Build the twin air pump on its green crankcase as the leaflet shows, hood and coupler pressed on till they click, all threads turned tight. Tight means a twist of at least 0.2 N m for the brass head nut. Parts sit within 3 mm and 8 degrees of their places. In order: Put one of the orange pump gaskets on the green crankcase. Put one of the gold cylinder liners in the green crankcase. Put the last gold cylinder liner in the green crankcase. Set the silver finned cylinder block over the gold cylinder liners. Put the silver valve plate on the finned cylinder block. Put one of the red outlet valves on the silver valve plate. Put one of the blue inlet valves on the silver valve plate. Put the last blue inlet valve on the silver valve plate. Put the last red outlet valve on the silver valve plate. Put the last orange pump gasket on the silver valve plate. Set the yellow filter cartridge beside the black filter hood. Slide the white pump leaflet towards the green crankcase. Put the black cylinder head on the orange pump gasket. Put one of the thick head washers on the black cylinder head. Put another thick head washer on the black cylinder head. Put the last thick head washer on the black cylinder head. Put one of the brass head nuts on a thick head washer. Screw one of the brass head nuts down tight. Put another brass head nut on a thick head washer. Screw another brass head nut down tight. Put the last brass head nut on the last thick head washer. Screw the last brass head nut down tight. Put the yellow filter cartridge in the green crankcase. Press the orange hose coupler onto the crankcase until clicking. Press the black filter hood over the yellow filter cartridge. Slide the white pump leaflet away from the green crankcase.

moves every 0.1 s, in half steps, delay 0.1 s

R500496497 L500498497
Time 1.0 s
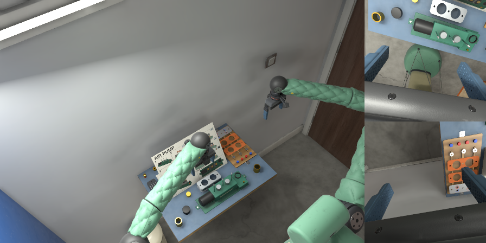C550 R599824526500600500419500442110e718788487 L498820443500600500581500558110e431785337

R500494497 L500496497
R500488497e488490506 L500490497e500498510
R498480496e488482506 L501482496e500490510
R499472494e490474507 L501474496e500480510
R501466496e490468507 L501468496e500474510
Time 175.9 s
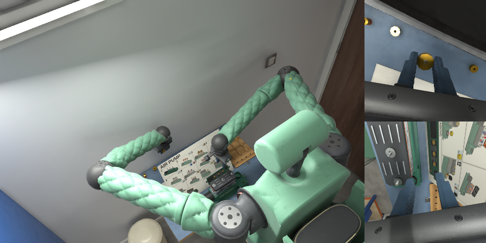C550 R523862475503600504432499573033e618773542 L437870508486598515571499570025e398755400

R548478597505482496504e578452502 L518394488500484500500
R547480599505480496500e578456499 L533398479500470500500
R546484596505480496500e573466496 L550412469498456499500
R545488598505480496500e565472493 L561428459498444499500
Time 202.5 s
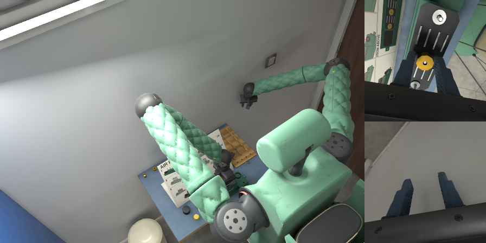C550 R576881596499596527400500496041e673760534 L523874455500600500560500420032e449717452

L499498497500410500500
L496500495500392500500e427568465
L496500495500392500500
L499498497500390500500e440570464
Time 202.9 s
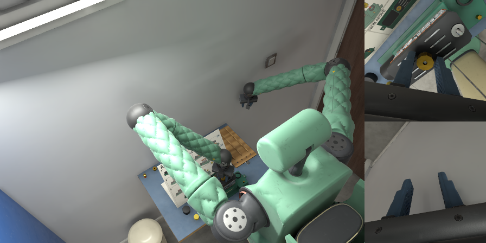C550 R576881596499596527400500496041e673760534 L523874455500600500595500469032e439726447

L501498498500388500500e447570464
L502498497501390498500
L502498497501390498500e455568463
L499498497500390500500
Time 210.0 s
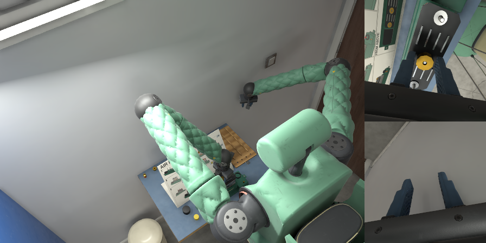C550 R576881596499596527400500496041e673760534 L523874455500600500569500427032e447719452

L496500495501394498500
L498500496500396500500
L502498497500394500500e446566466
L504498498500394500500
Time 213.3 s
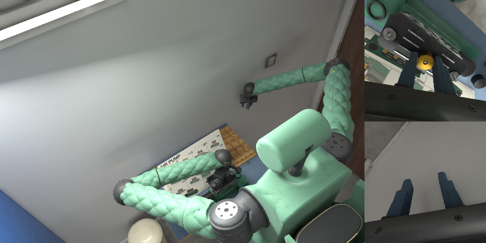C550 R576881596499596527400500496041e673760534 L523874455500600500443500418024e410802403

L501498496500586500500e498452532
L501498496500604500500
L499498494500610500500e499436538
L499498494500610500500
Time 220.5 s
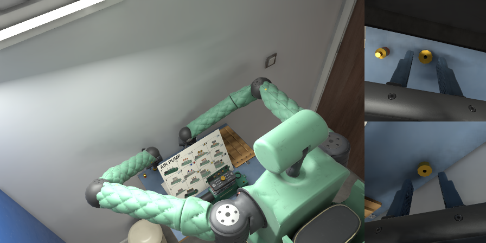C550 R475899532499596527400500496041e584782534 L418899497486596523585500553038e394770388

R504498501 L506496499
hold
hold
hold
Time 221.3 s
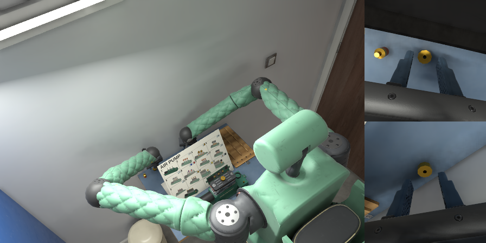C550 R475900532498596527400500491041e585782534 L418899498486596523585500553038e394770388

R500508500494466498500
R500508500496468499500
R503510499496472499500
R503512499496478499500
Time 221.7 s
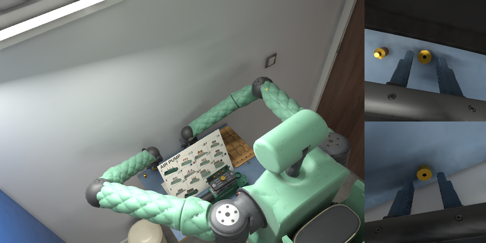C550 R474902532493597522405500469038e586782535 L418899498486596523585500553038e394770388

R503520499497488501500
R502526497
R504520498500498500500
hold
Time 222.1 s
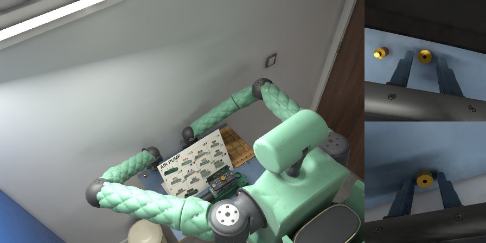C550 R474907532491598519409500459038e586784534 L418899498486596523585500553038e394770388

hold
R504496498500500500496
hold
R501496498500500500496
hold
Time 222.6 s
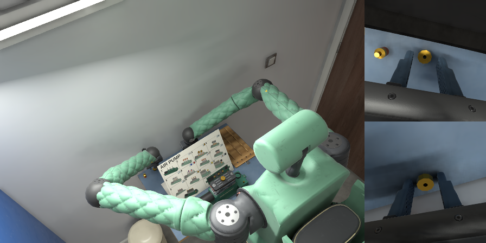C550 R475908532491598519409500458038e586785534 L418899498486596523585500553038e394770388

hold
hold
R503498499500500500496
hold
R504496498500500500496
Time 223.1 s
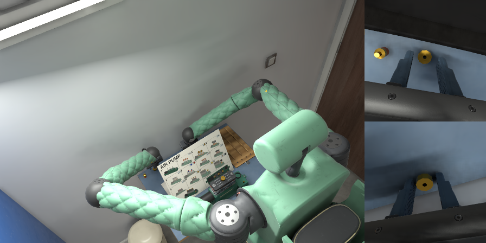C550 R474908532491598519409500458034e586785534 L418899498486596523585500553038e394770388

R504496498500500500496
hold
R503498499500500500496
R503498499500500500496
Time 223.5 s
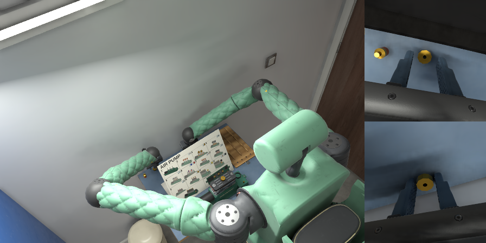C550 R474908532492598519409500458026e586785534 L418899498486596523585500553038e394770388

hold
R503496499502500501496
R503496499502500501505
hold
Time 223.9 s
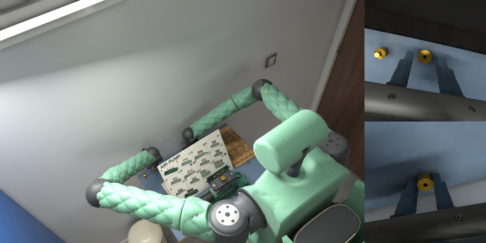C550 R474908532491598519409500458025e586785534 L418899498486596523585500553038e394770388

hold
R503482499
R503466499
R503450499
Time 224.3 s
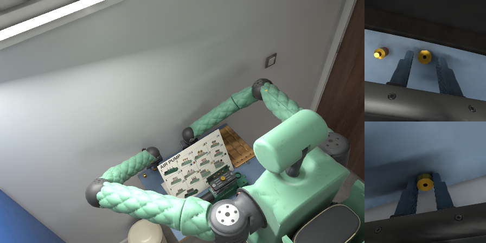C550 R474906532491598519409500458025e586784534 L418899498486596523585500553038e394770388

R504440498
R501422498
R501408498e503454509
R502394501e505444511
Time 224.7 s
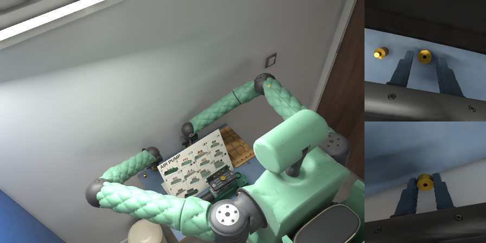C550 R474892532491598520409500458025e589777536 L418899498486596523585500553038e394770388

R503392499e506448509
R504390498e507450507
R505392496e510448507
R510390492e513446506
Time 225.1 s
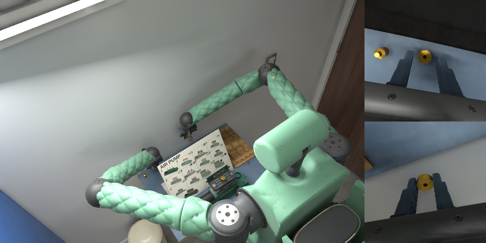C550 R474870532491598520409500458025e593763539 L418899498486596523585500553038e394770388

R516394484e514454504
R526398472e521454505 Le508506517
R540408459498498499500e528452505
R555426443
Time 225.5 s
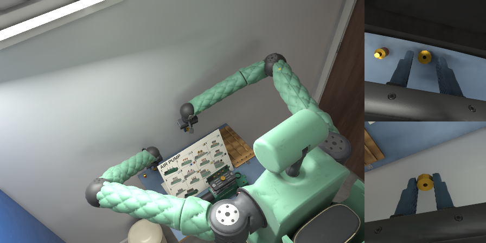C550 R478849528491598519409500458025e599750541 L418899498486596523585500553038e394769388

R562438433500496500500
R569456426500496500500
R571470423498496499500
R572482421498496499500 L503498499
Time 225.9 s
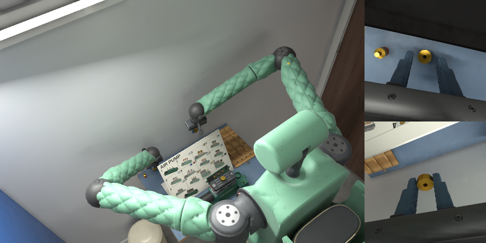C550 R491837514490598519410500455025e608742542 L418899498486596523585500553038e394770388

R574492419500496500500e529498503
R574506419500496500500e527508503
R574518419500496500500e518516502
R572534421498496499500e515530503
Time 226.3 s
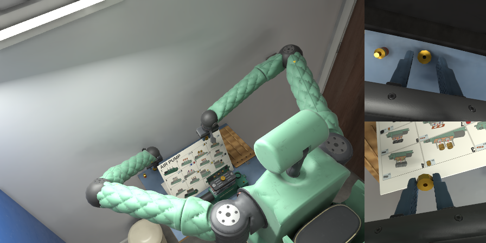C550 R506837497490598519412500453025e616740542 L418899498486596523585500553038e394770388

R568540428498496499500e512532503
R567550429500496500500e508542503
R565554433500496500500e502546501
R564560430500496500500
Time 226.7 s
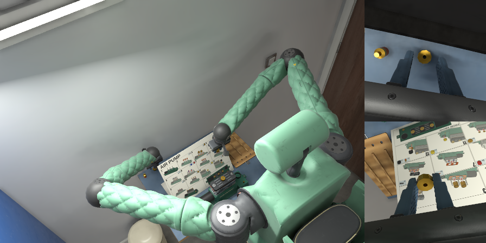C550 R520846482489598519413500450025e619746543 L418899498486596523585500553038e394770388

R561558435500496500500
R560558436500496500500
R553552442500496500500
R541546457
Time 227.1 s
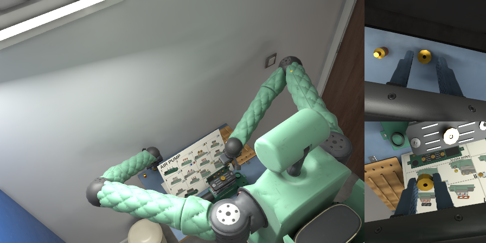C550 R532859469489598518415500448025e619758543 L418899498486596523585500553038e395769389

R527542470e494534498
R514534486
R506524494
R503510499
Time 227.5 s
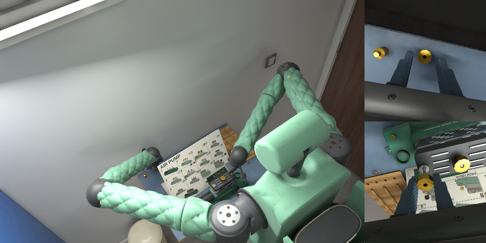C550 R536868464489598518415500447025e617768542 L418899498486596523585500553038e394770388

hold
hold
hold
R501502498
R501508498
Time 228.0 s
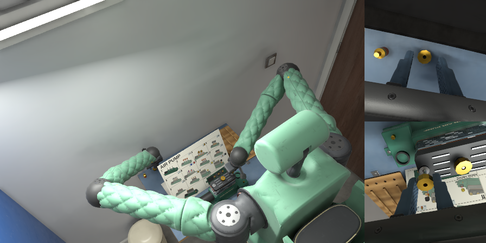C550 R537869464489598518415500447025e617768542 L418899498486596523585500553038e394770388

R502512497
R504512498
R503510499
R503510499
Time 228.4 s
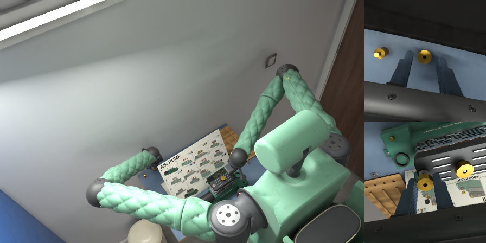C550 R536871463489598518415500447025e617770542 L418899498486596523585500553038e394770388

hold
hold
hold
R504498498500500500510
R504498498500500500509
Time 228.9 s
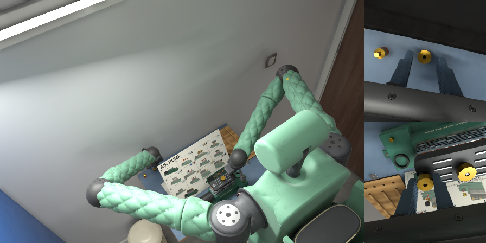C550 R536873464489598518415500447025e617771542 L418899498486596523585500553038e394770388

hold
hold
hold
hold
R503500499497498498500
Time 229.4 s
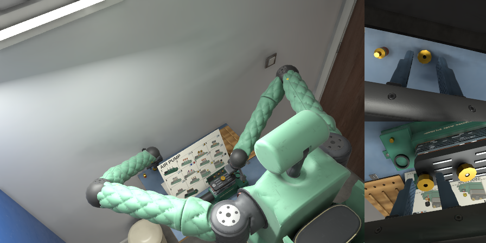C550 R537873463489598518415500447034e617771542 L418899498486596523585500553038e394770388

R501500498490498493500
R501498498484500492500
R501498498481502489500
R503500499481500489500
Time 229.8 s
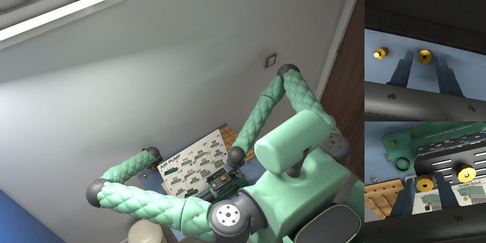C550 R536873463494599510415500447034e618770542 L418899498486596523585500553038e394770388

R504500501485500490500
R504500498490500493500
R504498498495500497500
hold
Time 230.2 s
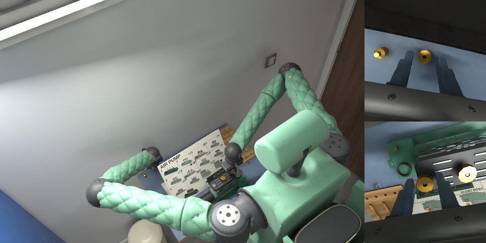C550 R536874463500600500415500447034e620768542 L418899498486596523585500553038e394770388

hold
R501498498500500500496
hold
R503498499500500500496
R504498498500500500496
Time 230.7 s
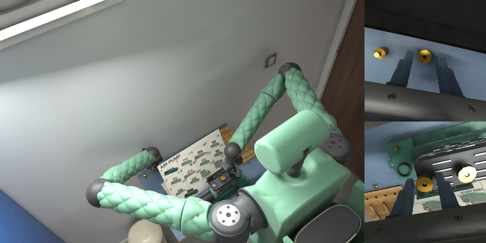C550 R536873463500600500415500447031e620768542 L418899498486596523585500553038e394770388

hold
R504498498500500500496
R503498499500500500496
hold
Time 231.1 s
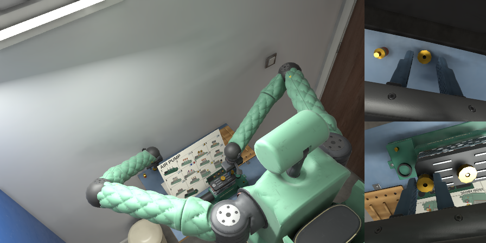C550 R537873463500600500415500447026e620768542 L418899498486596523585500553038e394770388

R501498498500500500496
R501498498499500502505
hold
hold
R503498499502546501490e514520497
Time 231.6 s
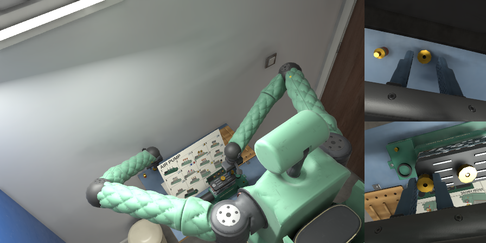C550 R537873463500600500415500447025e620768542 L418899498486596523585500553038e394770388

R501498498502592501500
R503498499500614500500e540558491
R503498499500614500500
R503498499500614500500e535556487
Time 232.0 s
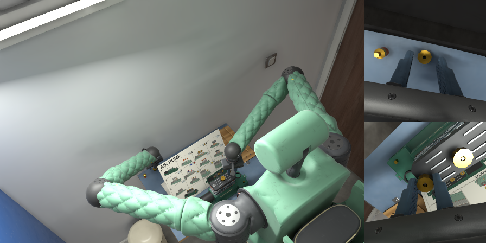C550 R537873463500600500400500497025e625776541 L418899498486596523585500553038e394770388

R503498499500614500500
R503498499500614500500e530554484
R503498499500612500500
R503498499500612500500
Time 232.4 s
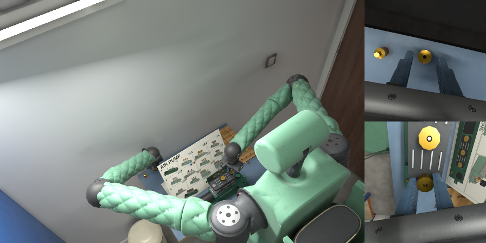C550 R537873463500600500431500572025e632788538 L418899498486596523585500553038e394770388

R503498499500616500500e525550481
R503498499500614500500
R503498499500614500500
R504498498500614500500e520548477
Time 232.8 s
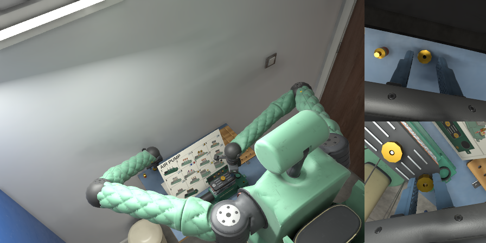C550 R536873463500600500505500600025e638799534 L418899498486596523585500553038e394770388

R504498498500614500500
R504498498500614500500
R504498498500614500500e519552472
R504498498500614500500
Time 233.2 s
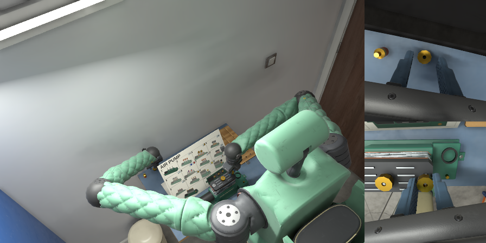C550 R537874463500600500583500555025e644813527 L418899498486596523585500553038e394770388

R502498497500616500500e515548471
R502498497500612500500
R502498497500606500500
R502498497500570500500
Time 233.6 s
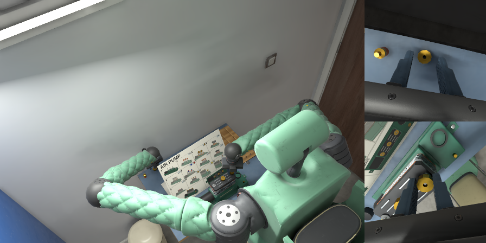C550 R537874463500600500599500486025e647821522 L418899498486596523585500553038e394770388

R502498497500526500510
R501498498500504500507
hold
hold
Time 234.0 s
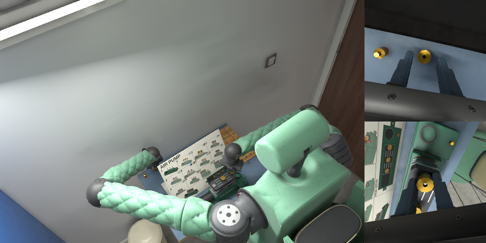C550 R537874463500600500590500456026e649825519 L419899498486596523585500553038e394770388

hold
hold
R504498498500454500500e491470520
R504498498500410500500
R503496499500388500500
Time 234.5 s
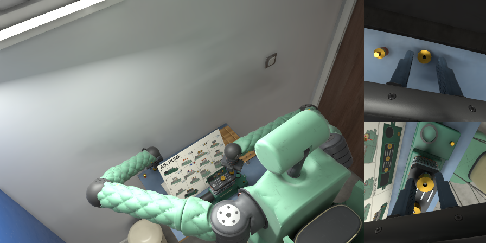C550 R537874463500600500594500466032e648824520 L419899498486596523585500553038e394770388

R501498498498388499500e478446536
R501496498500390500500
R501496498500390500500
R503496499500388500500e478446529
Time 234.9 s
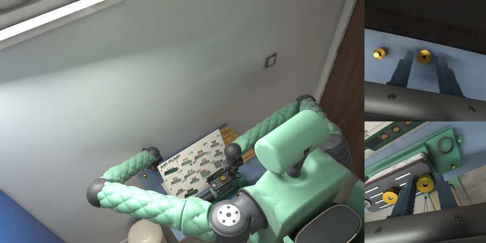C550 R537874463500600500590500544032e644813527 L418899498486596523585500553038e394770388

R503498499500390500500
R503498499500390500500
R502498497498390499500e477450523
R502496497498388499500
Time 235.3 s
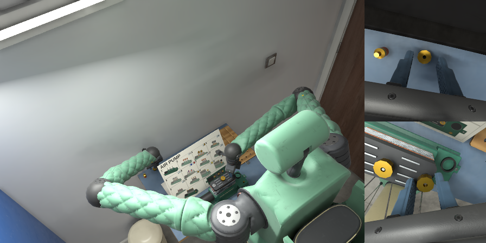C550 R537874463500600501530499595032e640802533 L418899498486596523585500553038e394770388

R501498498500388500500e470442523
R503498499500388500500
R503496499500390500500
R504496498500390500500e473448515
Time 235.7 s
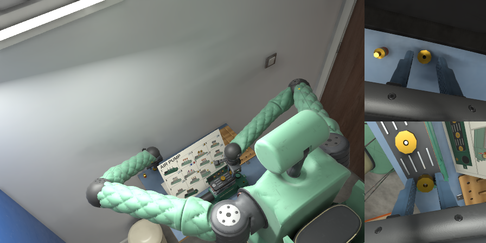C550 R536874463500600501451499587032e634791537 L418899498486596523585500553038e394770388

R502498497500390500500
R501498498498388499500e466440515
R503498499498388499500
R503496499500390500500e466442511
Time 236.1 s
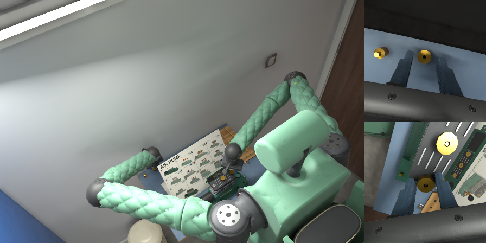C550 R537874463500600500403500525032e627780540 L418899498486596523585500553038e394770388

R502498497500390500500
R501498498500388500500e460438509
R503498499500390500500
R503496499500390500500e455434503
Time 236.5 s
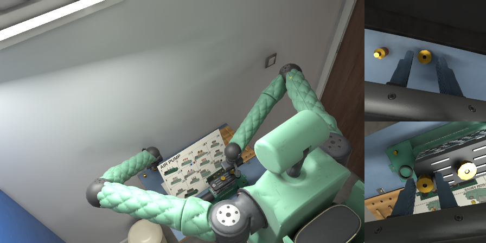C550 R537874463500600500415500447032e620768542 L418899498486596523585500553038e394770388

R503496499500392500500
R501496498500390500500
R504498498500388500500e444432494
R503498499500388500500
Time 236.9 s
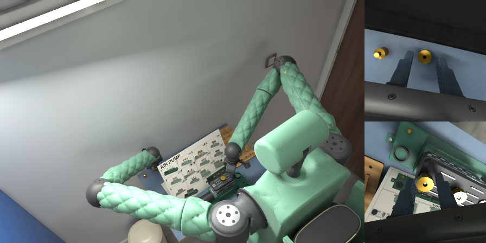C550 R536873463500600500479500402032e610755543 L418899498486596523585500553038e394770388

R503498499500394500500
R503498499500434500500
hold
R504498498500496500500
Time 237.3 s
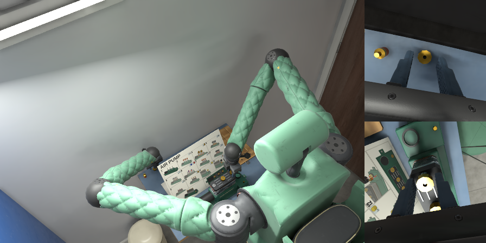C550 R536874463500600500546500411032e600743541 L418899498486596523585500553038e394770388

R504498498500500500468
hold
hold
hold
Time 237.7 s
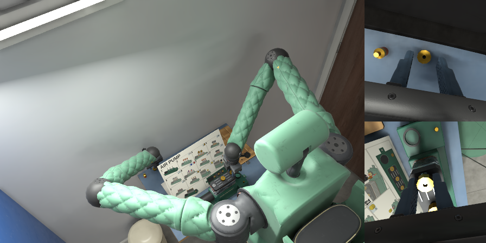C550 R537873463500600500547500412025e600743541 L419899498486596523585500553038e394770388

hold
hold
R502498497500544500500
R502498497500588500500e544550510
R504498498500606500500
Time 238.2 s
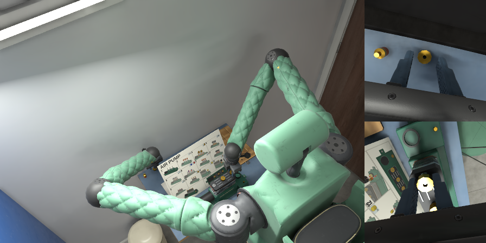C550 R537873463500600500537500407024e602745541 L418899498486596523585500553038e394770388

R504498498500610500500
R501498498500610500500
R501498498500608500500e543560500
R501498498500608500500
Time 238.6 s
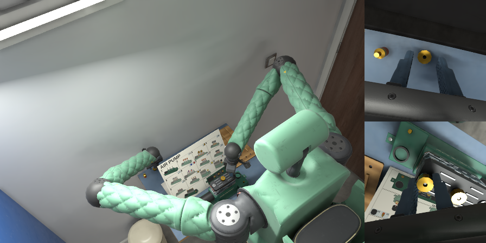C550 R537873463500600500461500408024e613758543 L418899498486596523585500553038e394770388

R501498498500610500500
R501498498500608500500e542560495
R501498498500610500500
R501498498500608500500e534552492
